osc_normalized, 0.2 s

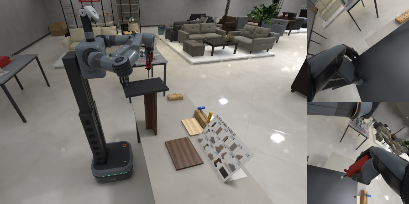R 460 -43 1372, 0 0 -100, 17 99 0, 35, tips 16 21 123, 26 72 124, 6 74 124, -14 66 121. L 269 -75 1205, 4 -23 -97, 15 -96 23, 73, tips 16 -2 124, 28 -91 124, 6 -92 124, -17 -91 121. Base. Camera 319 -1262 1799, 12 82 -56, 99 -16 -1

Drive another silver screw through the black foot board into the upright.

[0.001, 0.002, -0.004, 0.000, 0.000, 0.000, 0.58, 0.000, 0.000, 0.000, 0.000, 0.000, 0.000, 0.000, 0.000, 0.000, 0.000, -0.009, 0.001, 0.000, 0.000, 0.000, 0.000, 0.000, 0.000, -0.52, 0.000, 0.000, 0.000, 0.000, 0.000, 0.000, 0.000, 0.000, 0.000, 0.000, 0.000, 0.000, 0.000, 0.000, 0.000]
